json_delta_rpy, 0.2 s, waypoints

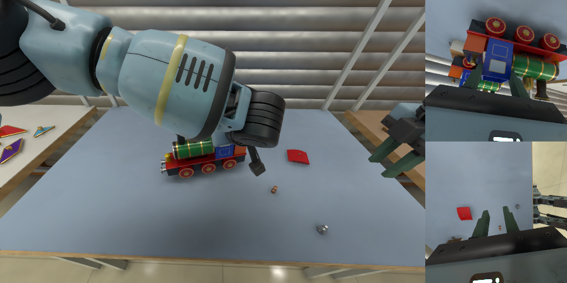R 445 -362 179, 0 1 -100, -100 3 0, 30. L 552 -18 149, 63 20 -75, -29 96 1, 55. Base. Camera 225 3 443, 73 3 -69, 4 -100 0

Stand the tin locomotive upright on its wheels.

{"right": {"position": {"x": -0.1, "y": 0.3, "z": 0.3}}, "left": {"position": {"x": -4.4, "y": 1.7, "z": -5.9}, "rotation": {"roll": 1.7, "pitch": -3.3, "yaw": -2.7}, "grip": 0.41}, "base": {"forward": 0.1, "left": 0.0, "turn_left": 0.0}}
